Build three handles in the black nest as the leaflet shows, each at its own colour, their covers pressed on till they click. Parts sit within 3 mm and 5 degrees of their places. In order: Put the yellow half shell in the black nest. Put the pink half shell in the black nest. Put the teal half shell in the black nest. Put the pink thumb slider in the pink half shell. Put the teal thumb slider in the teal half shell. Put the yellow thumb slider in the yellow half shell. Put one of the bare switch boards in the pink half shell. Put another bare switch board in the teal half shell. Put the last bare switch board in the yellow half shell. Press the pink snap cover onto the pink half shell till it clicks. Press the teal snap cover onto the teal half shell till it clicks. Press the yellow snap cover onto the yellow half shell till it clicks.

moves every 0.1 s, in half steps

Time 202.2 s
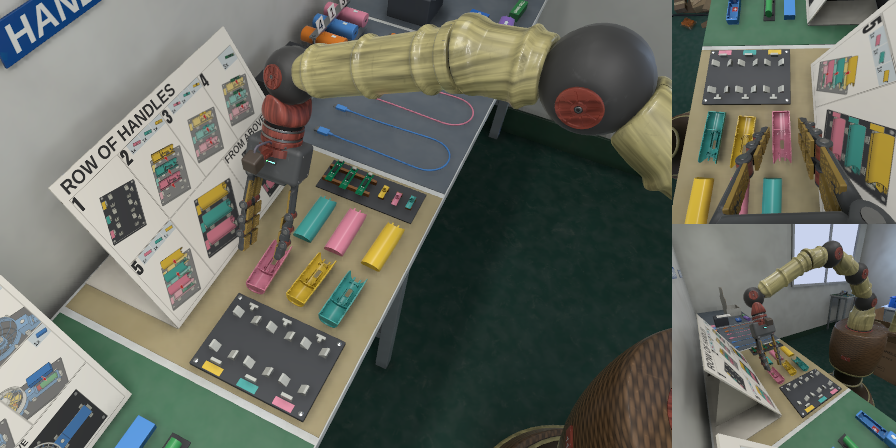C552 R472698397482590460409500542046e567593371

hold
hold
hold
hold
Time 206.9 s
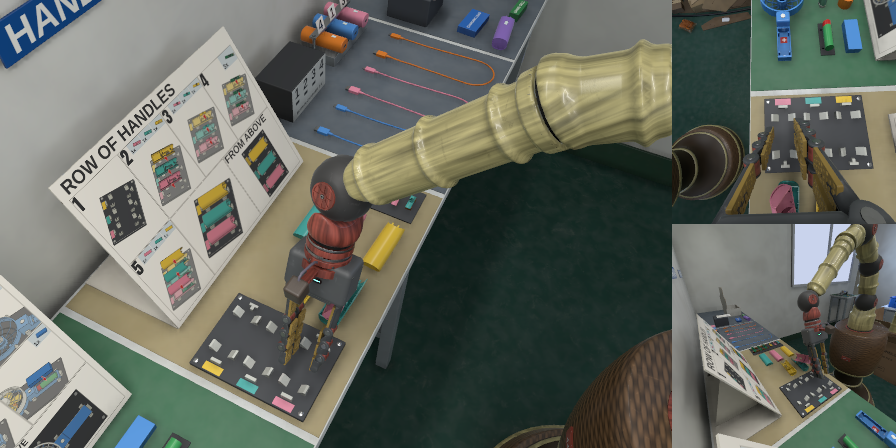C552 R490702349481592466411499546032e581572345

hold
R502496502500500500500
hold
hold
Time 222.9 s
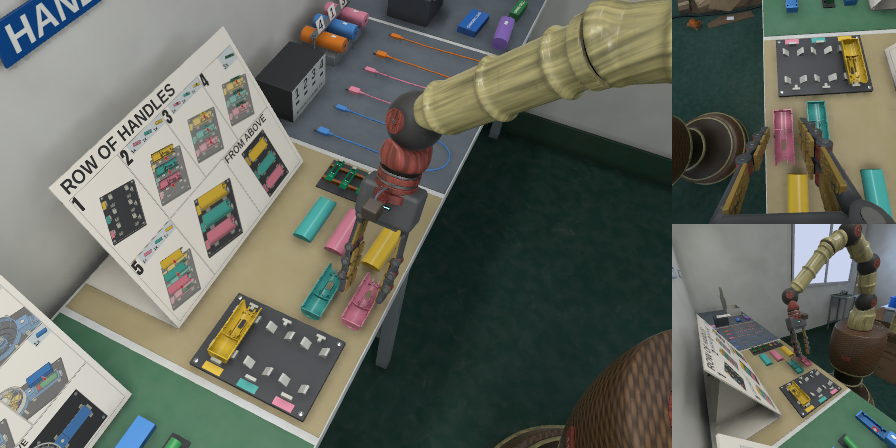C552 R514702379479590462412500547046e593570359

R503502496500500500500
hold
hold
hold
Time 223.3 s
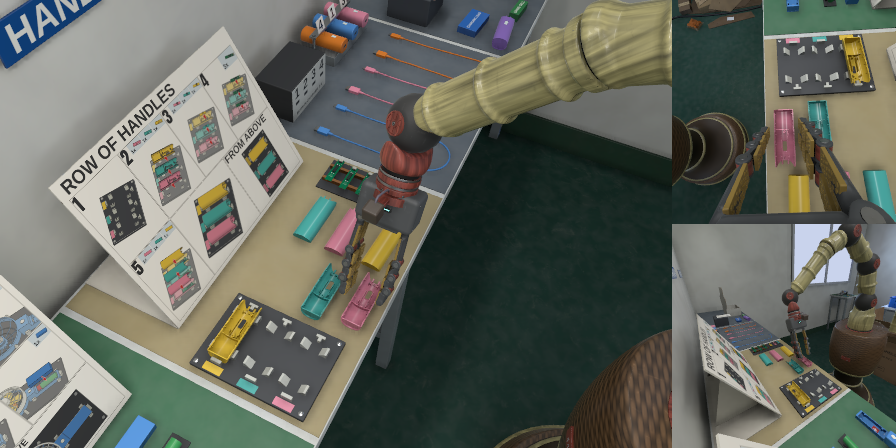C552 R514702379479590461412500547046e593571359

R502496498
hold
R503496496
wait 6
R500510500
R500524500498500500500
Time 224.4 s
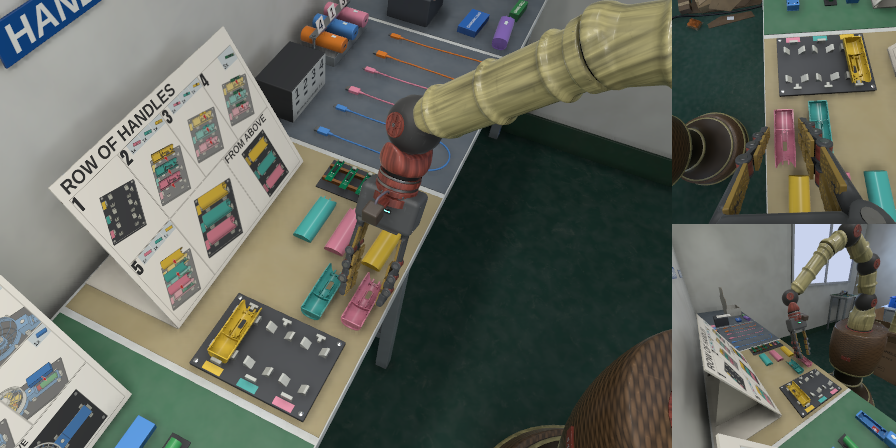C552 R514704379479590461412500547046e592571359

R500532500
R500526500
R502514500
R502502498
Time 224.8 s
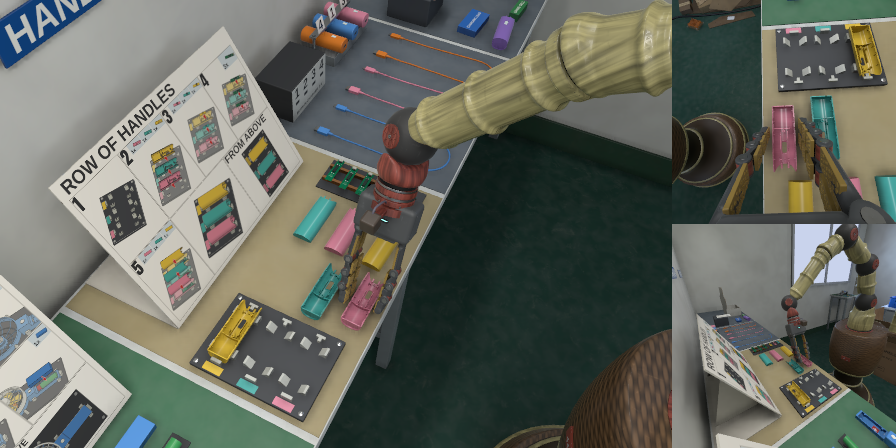C552 R514709379480590460412501547046e590574361

hold
R500496498500500500487
hold
hold
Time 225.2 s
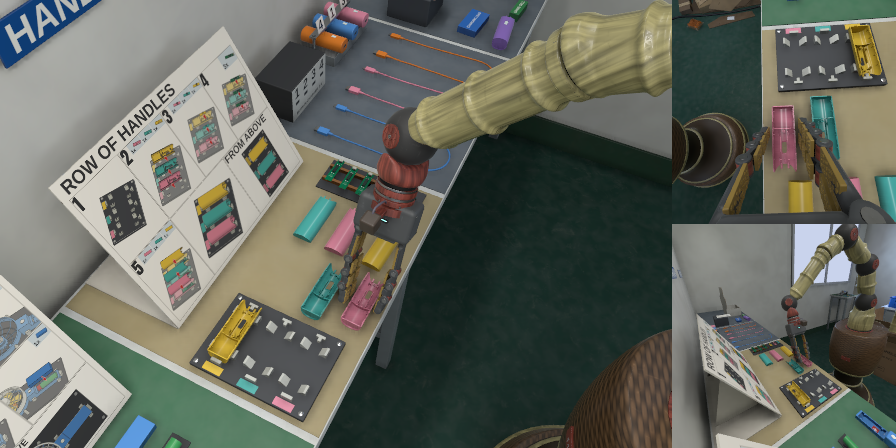C552 R514709379480590460412501547046e590574362

hold
R502496498
hold
hold
hold
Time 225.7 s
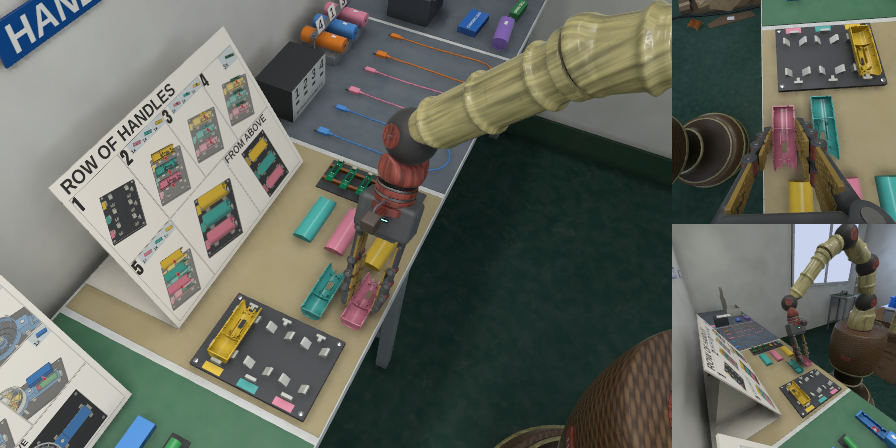C552 R514709379480590460412501547036e590574362

R502484498502500502496
R501470496
R492460487
R482462473500500498500
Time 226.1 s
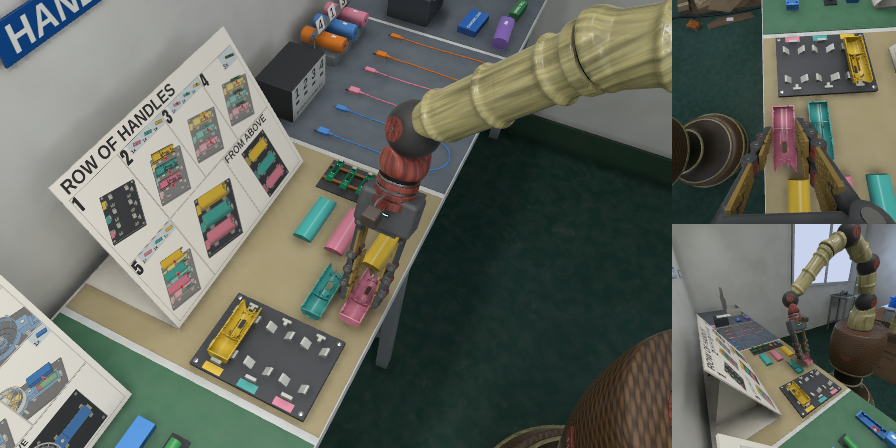C552 R513705378479590461412499547036e592572359

R464466453
R449472434502498498500
R440478423504498499500
R436486420504498499500
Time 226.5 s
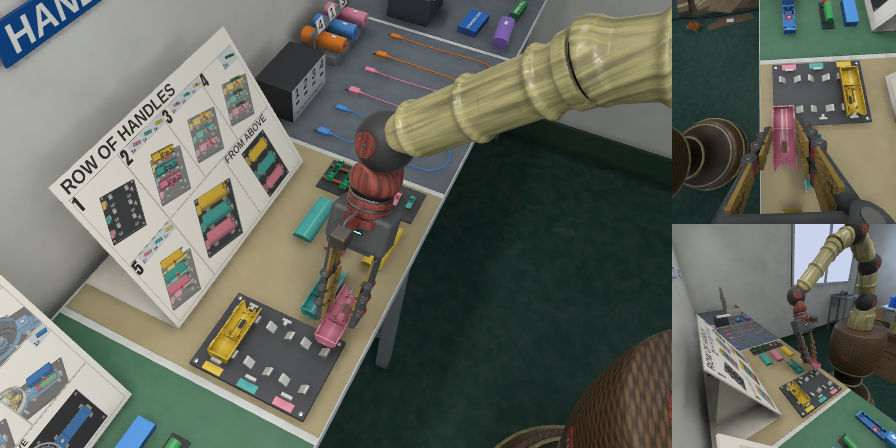C552 R502699364481591463411500546036e589570353

R442494425
R449502432502498500500
R459508446
R469510461
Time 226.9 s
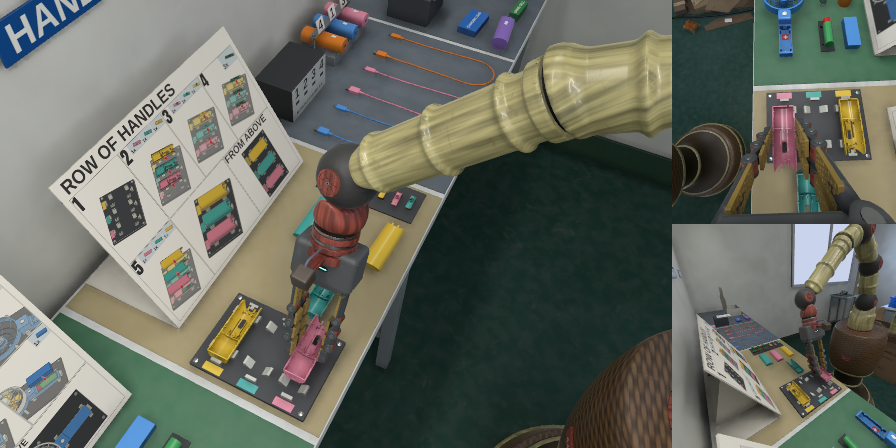C552 R491700351482592465411500545036e583571346

R485512480
R497510494500500500500
R502504500
R502500500
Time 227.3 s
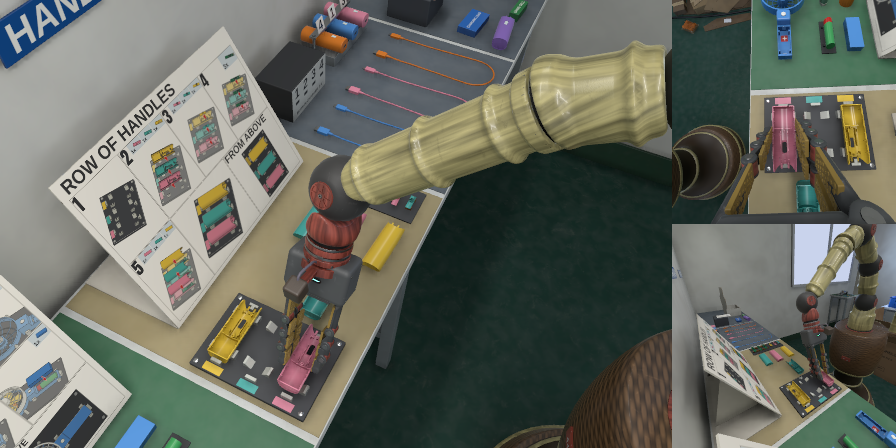C552 R490703350482592464411500545036e580573346

hold
hold
hold
hold
R502496502
hold
R502496502
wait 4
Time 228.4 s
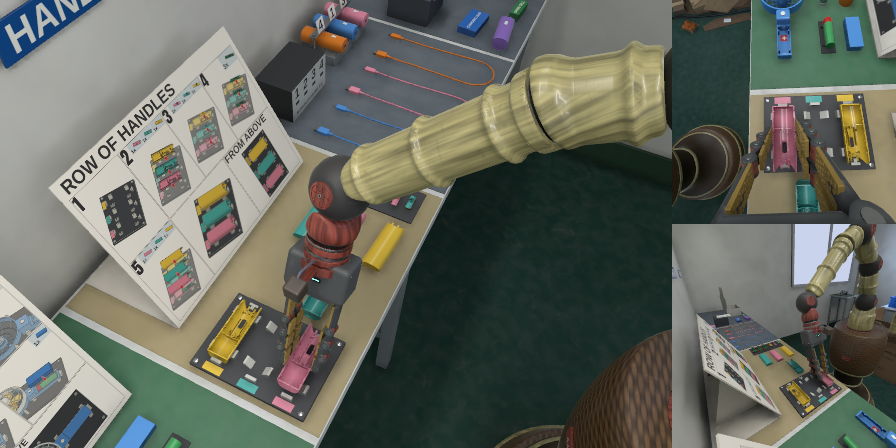C552 R490703350482592465411500545036e580573346

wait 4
R502506498
R502516498
R503518496
R501512496
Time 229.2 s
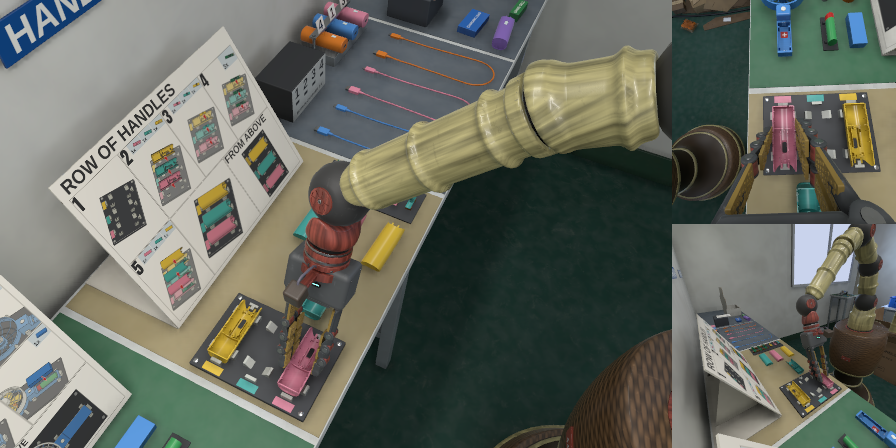C552 R490705350482592465411500545036e579574346

R502504498498500502500
R504502501495500503500
R504500503493500505500
R502500500494500503500
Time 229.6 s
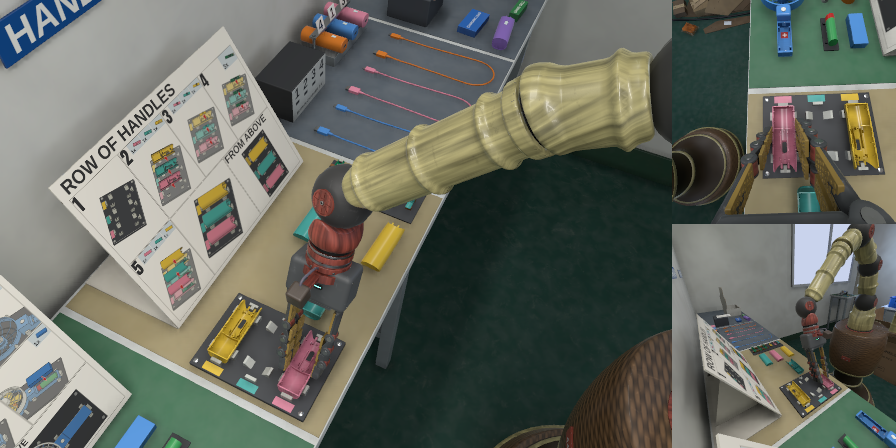C552 R490707349480590462411500545036e579575347

R502498500
R502498500
hold
hold
R502496500500500500510
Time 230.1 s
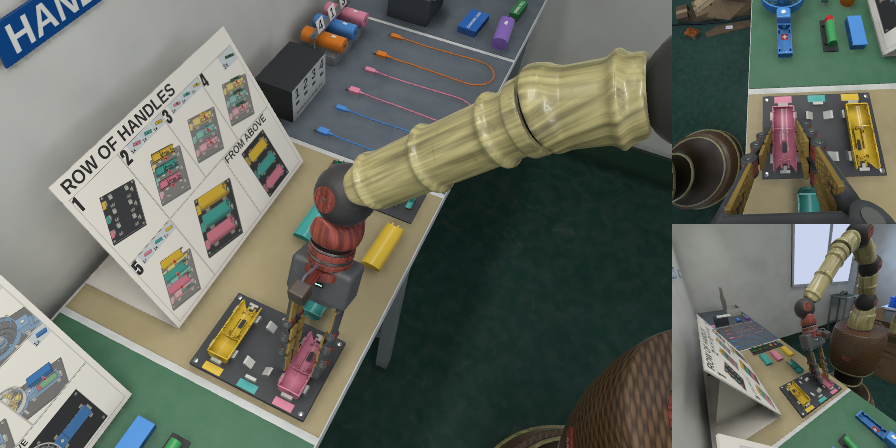C552 R490707349480590461411500545036e578576348

hold
hold
hold
hold
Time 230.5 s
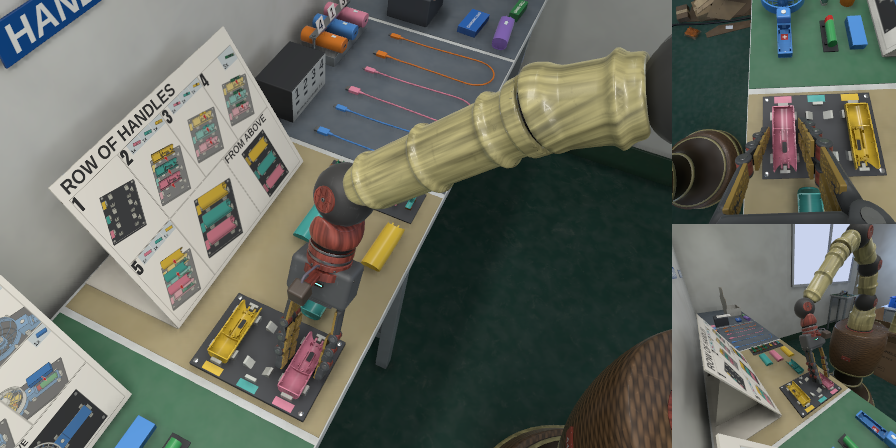C552 R490707349480590461411500545046e578576348

hold
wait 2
R502484500
R503470505
R509460525
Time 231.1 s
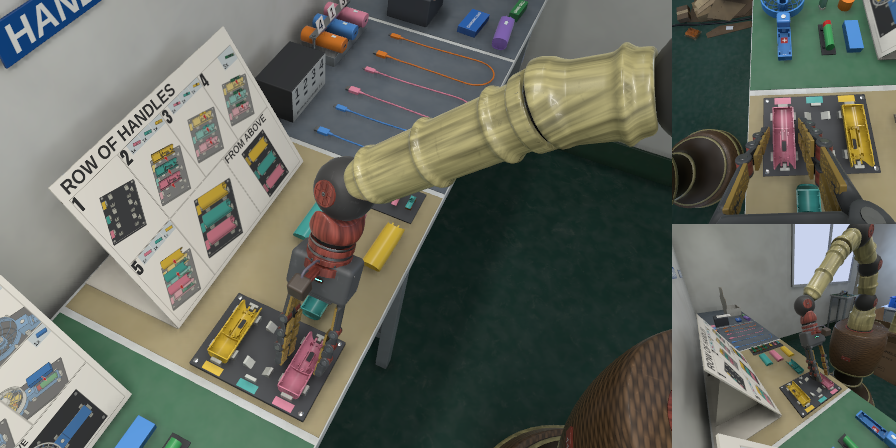C552 R490705350480590461411500545046e580574347

R515462549
R519470579
R523478598500502500500
R526490607
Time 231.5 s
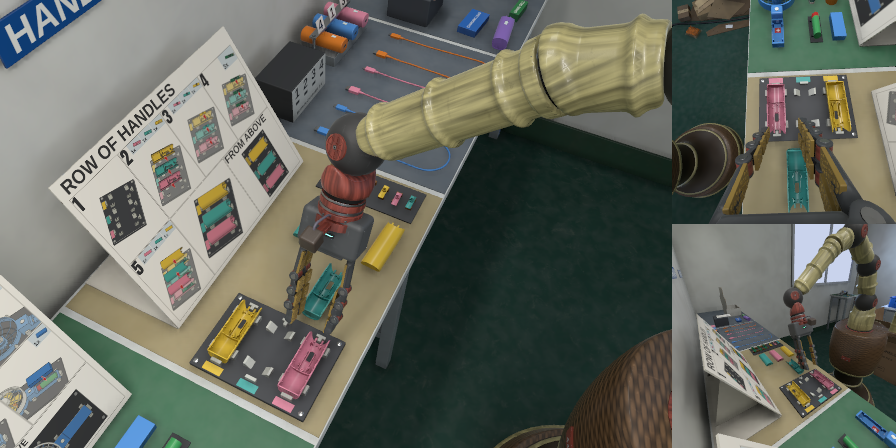C552 R494698367480590461411500546046e583573353

R526498601
R523508582
R516512561
R510514532
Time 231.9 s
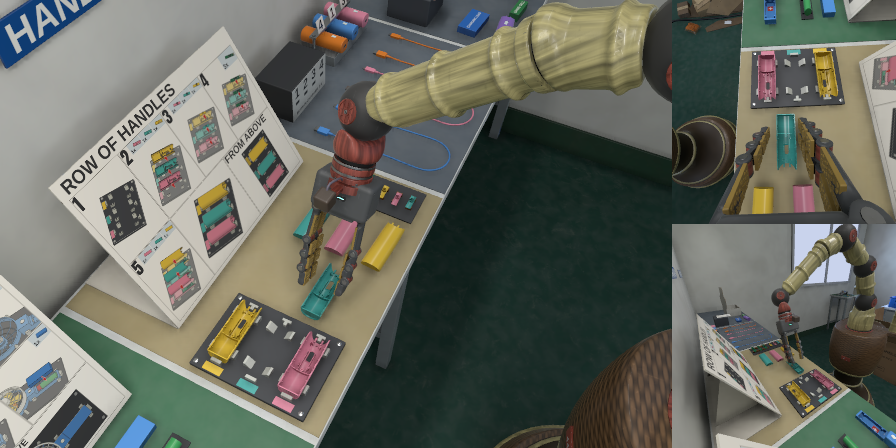C552 R497700382480589460411500546046e583576362

R504512513502502500500
R502506500
hold
hold
hold
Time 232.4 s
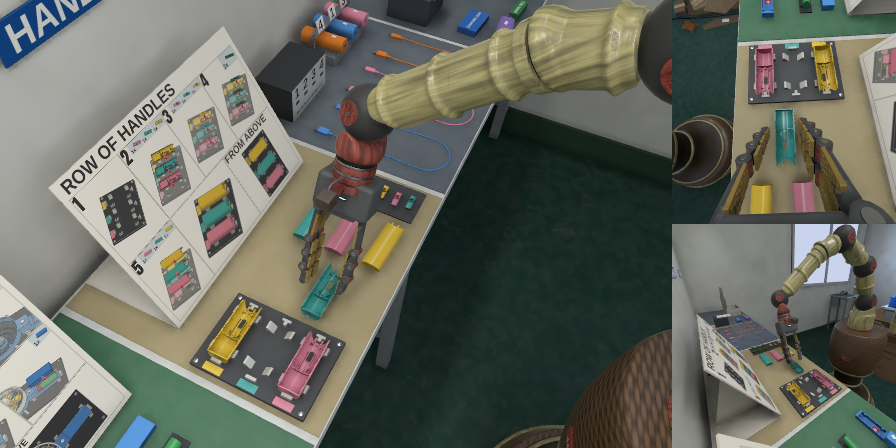C552 R498702384479590461412500547046e583577363

hold
hold
R501496496
hold
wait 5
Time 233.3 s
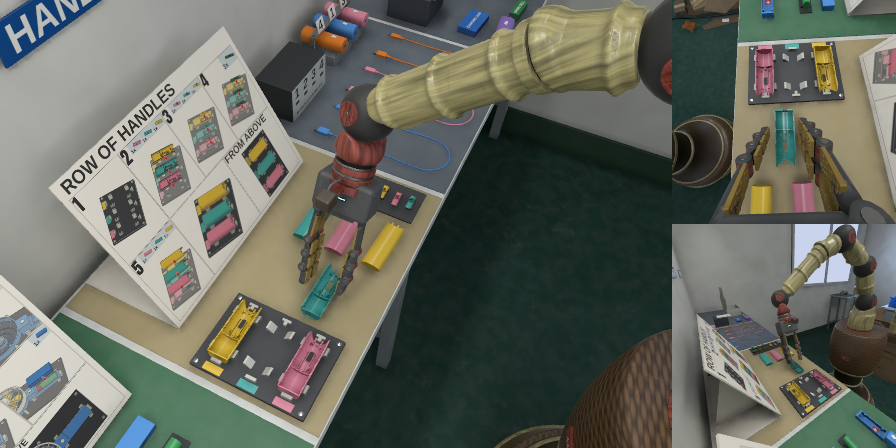C552 R498702383479590461412500547046e583577363

R500512498
R500526500
R500534500
R500526500500502500500
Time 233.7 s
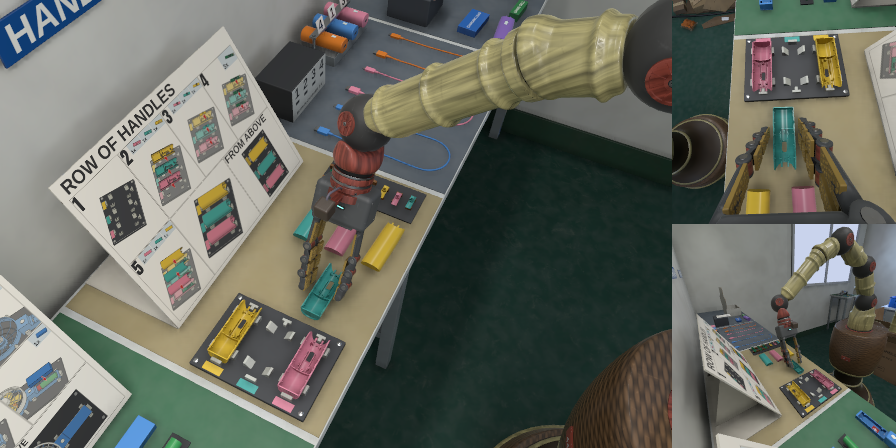C552 R497707384479590461411500546046e581580364

R502514498
hold
hold
R502496498500500500487
hold
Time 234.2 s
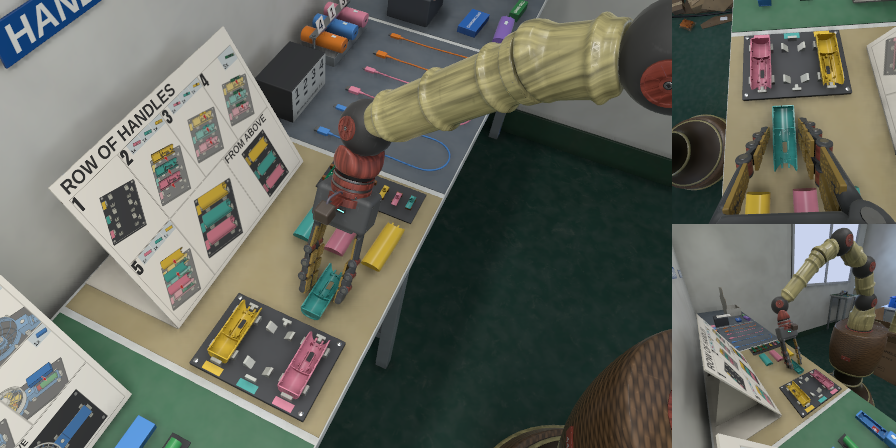C552 R498709383479590461412500547046e581581365

hold
R500496498
hold
hold
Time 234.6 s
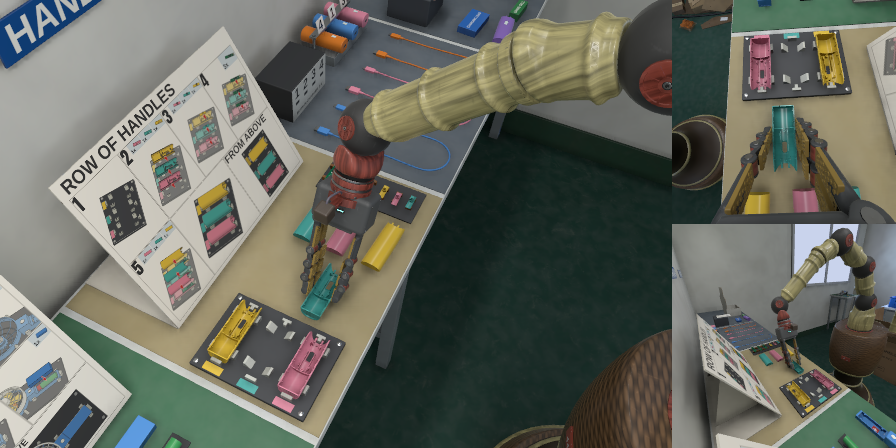C552 R498709383479590461412500547036e580581365

hold
R502496498500500500496
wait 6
R500482498
R499468494
R489456480502500500500
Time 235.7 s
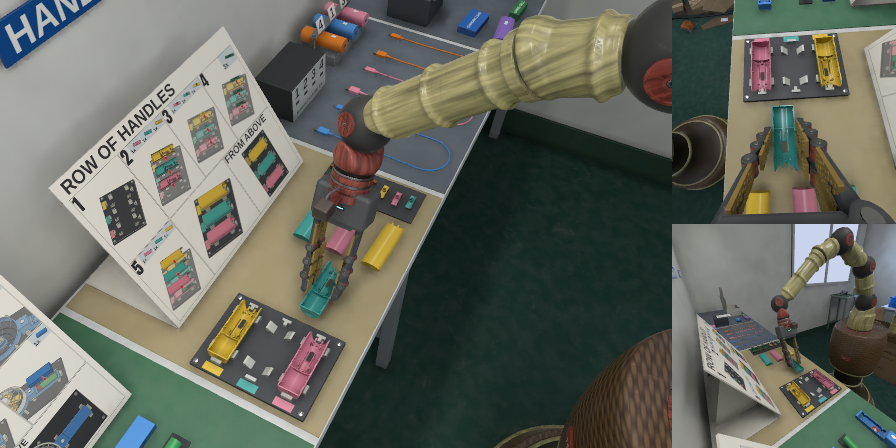C552 R497707383479590461412500547036e581579364

R475458462502498500500
R454464439504498499500
R438474421
R433486414504498499500
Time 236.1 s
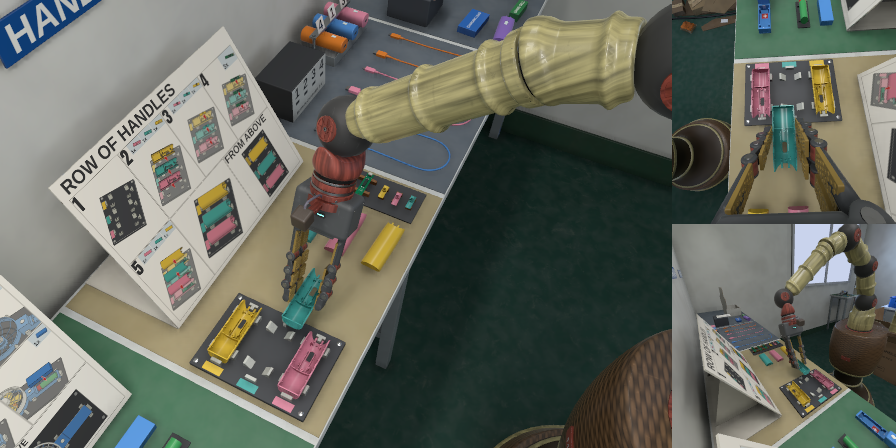C552 R489700372481591463411500546036e579577357

R439494419
R449502432502498500500
R462508450
R480512471
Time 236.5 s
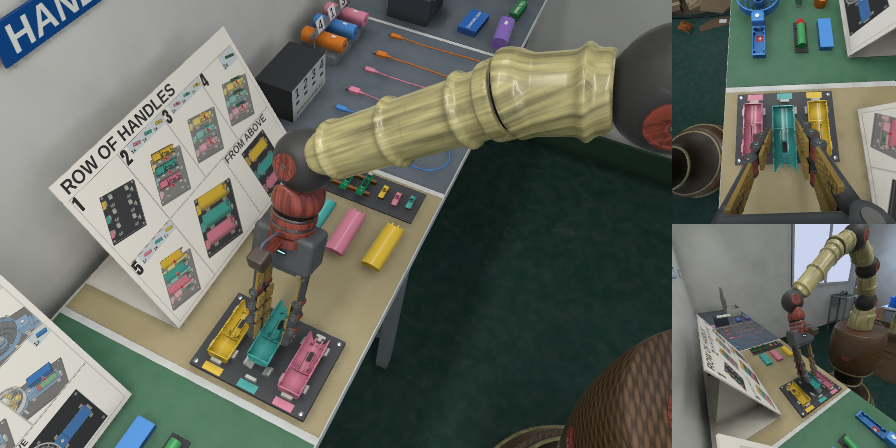C552 R478700359482592464411500545036e573579350

R491512489
R500506498500500500500
hold
hold
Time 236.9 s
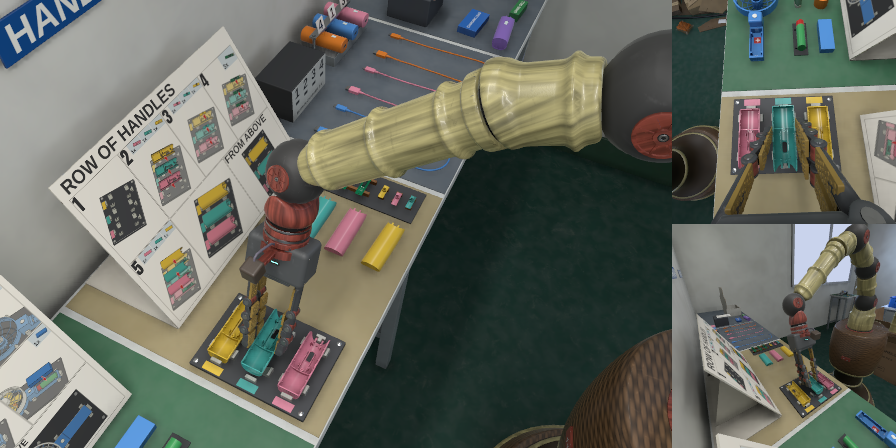C552 R476703356482592464411500545036e571580350

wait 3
R504498503
hold
hold
R502496500
hold
hold
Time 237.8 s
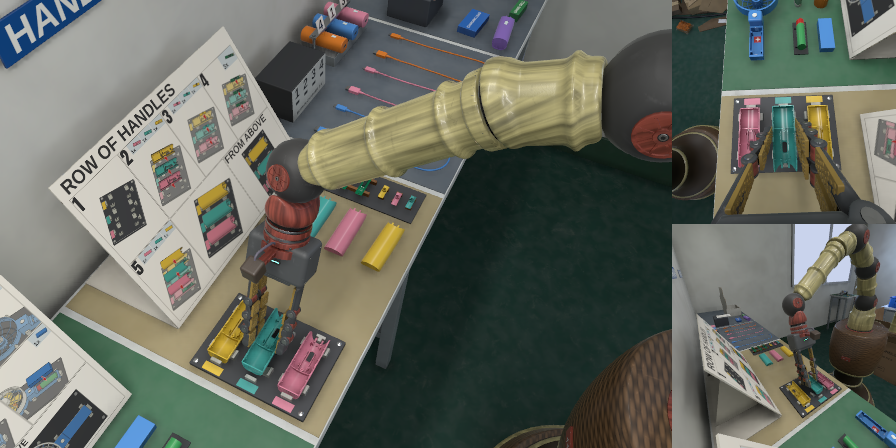C552 R476703357482592464411500545036e571580350

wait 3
R502508500502502500500
R502516498
R503518496
R501510496500500502500
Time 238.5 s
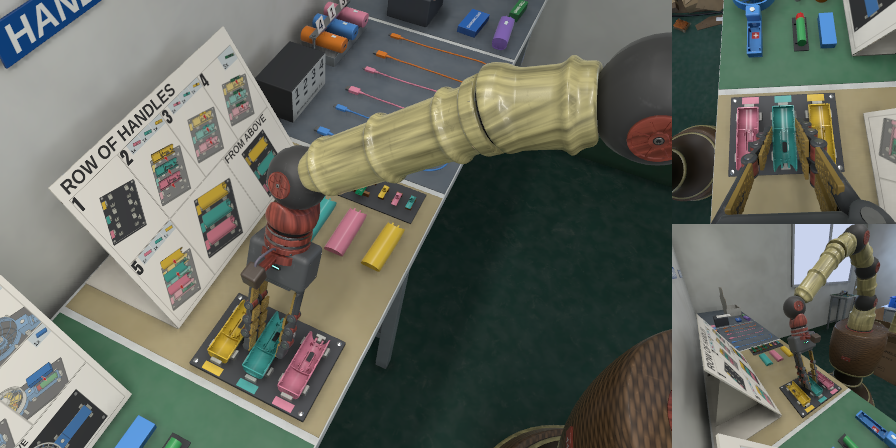C552 R476706356482592465411500546036e570581350

R500504498497500504500
R502500500495500503500
R502500502494500503500
R502500502494500503500
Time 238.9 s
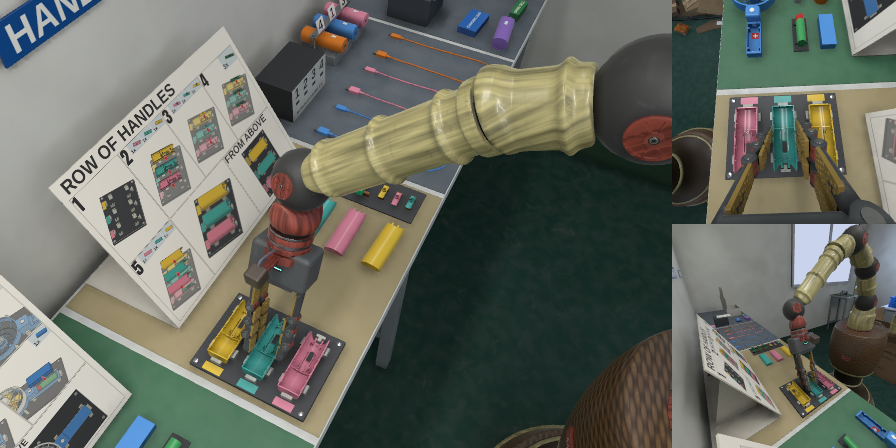C552 R476707356480591463411499546036e570582351

hold
hold
hold
R502496498500500500510
hold
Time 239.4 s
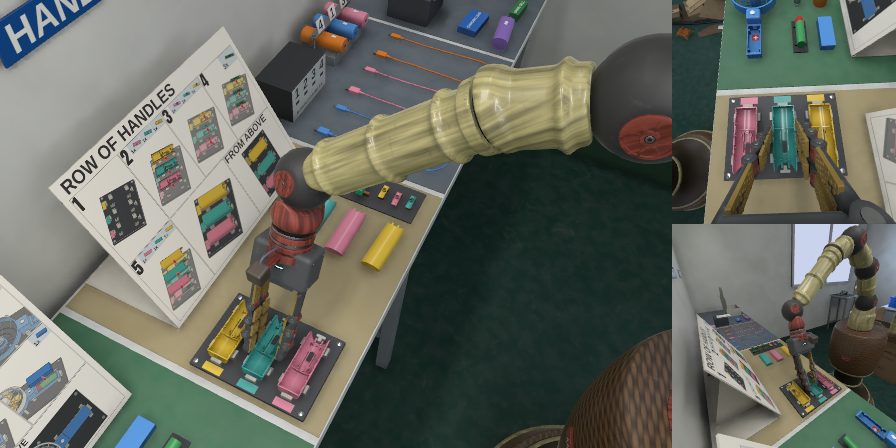C552 R476707356479590461411499546036e570583352

hold
hold
hold
hold
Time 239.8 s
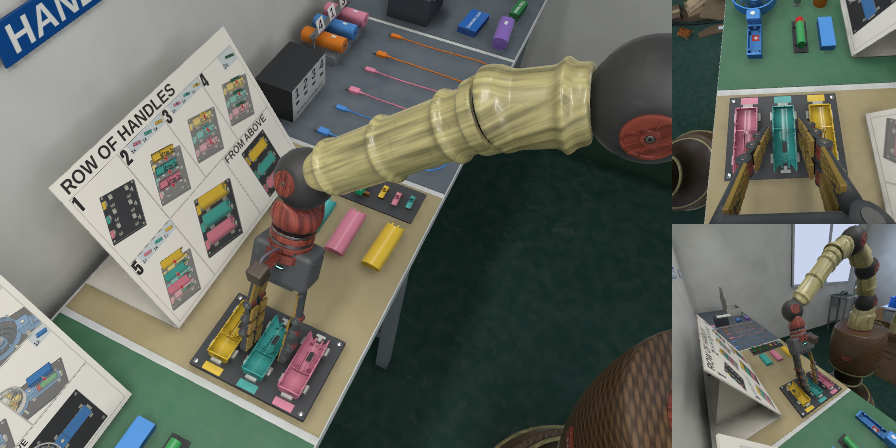C552 R476707356479590461411500546046e570583352

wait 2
R502484500
R505470505502500502469
R515460520505500509500
R531462539510500516500
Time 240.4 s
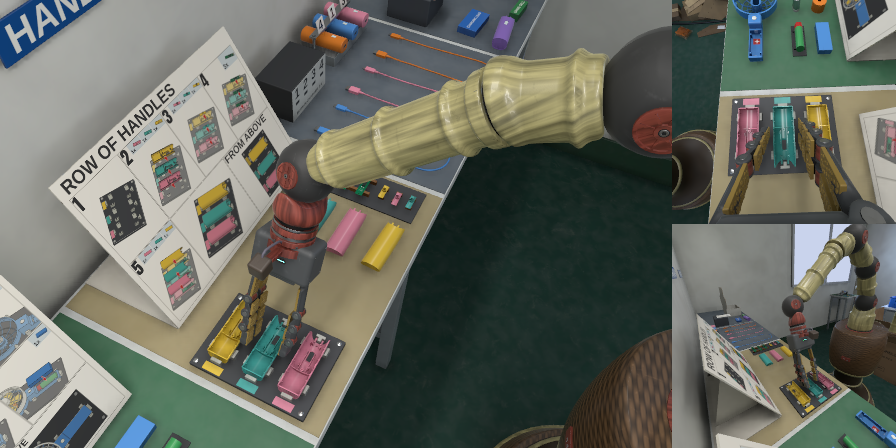C552 R477703358477590462411497546046e573580351

R547466565517500521500
R559472583523500521500
R566480592528502520500
R566484594530502518500
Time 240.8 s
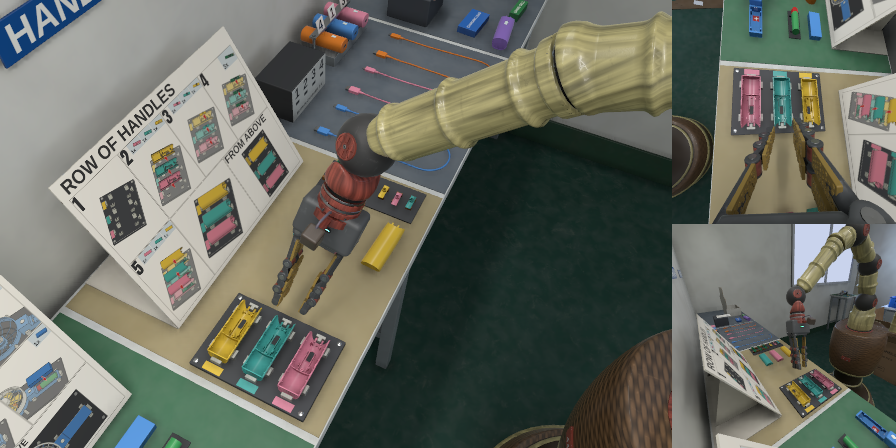C552 R488697374463590476413477544025e588571351

R566488594530504516500
R566490594531504512500
R568496594528504502500
R569496596523506491500
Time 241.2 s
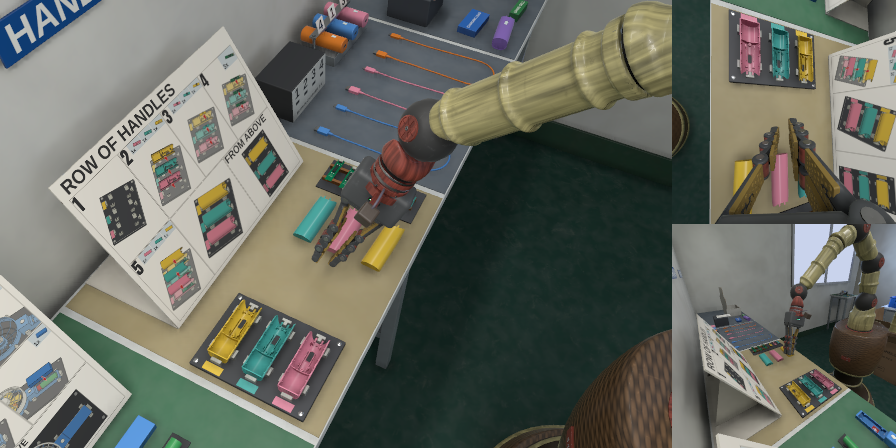C552 R500696391455589493417461541015e600566352

R569500596517506480500
R569502596512506471500
R570504594507506467500
R570506594503504464500
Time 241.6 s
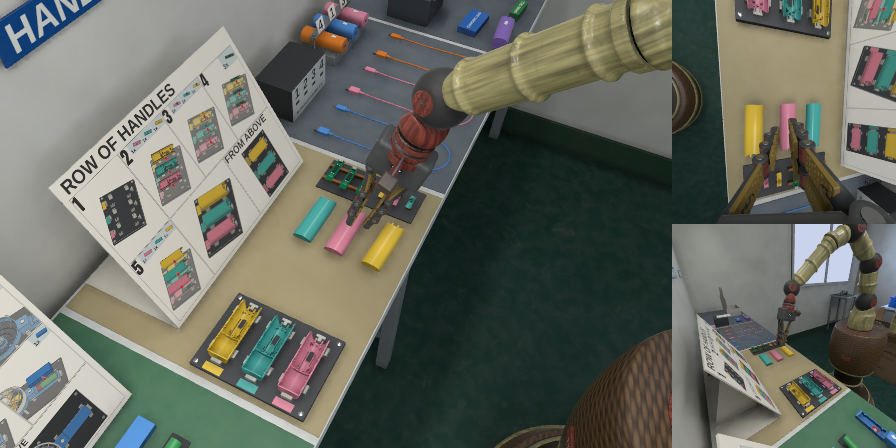C552 R515696413470595504413471540015e600565357

R568508590501502464500
R565512584497502463500
R553514566494502469500
R539514550493500475500
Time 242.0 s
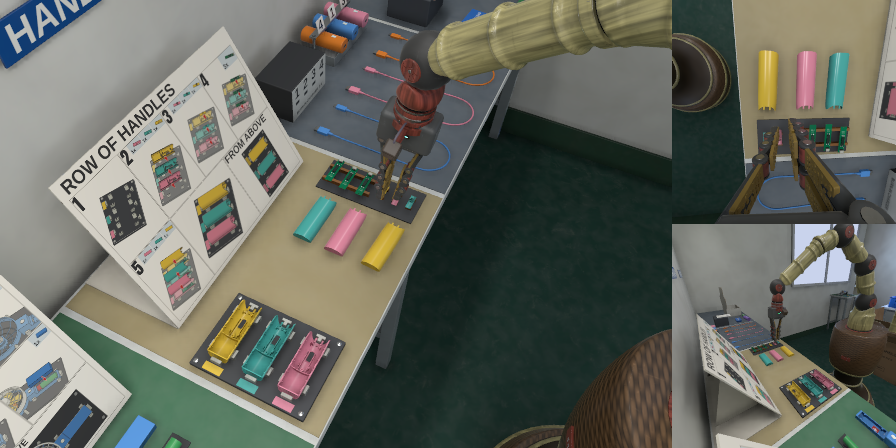C552 R528699430493600501409493541015e596571368

R523516525496500483500
R511512510
R504508501
hold
